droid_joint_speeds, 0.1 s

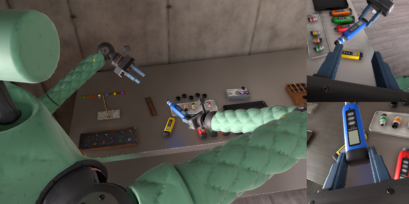R joints 90 19 -130 93 53 8 -149, 760 144 147, 13 82 -55, 99 -15 0, 34. L joints 6 44 7 115 -91 79 -44, 678 385 322, 35 -74 -57, -90 -43 -1, 48. Torso joints 927. Camera 29 -465 1085, 49 58 -66, 73 -68 -6

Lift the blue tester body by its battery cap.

[0.39, -0.30, -0.38, -0.13, -0.78, 0.76, 0.74, 1.00, 0.17, -0.07, -0.29, -0.29, 0.06, 0.15, -0.41, 0.56, -0.005]
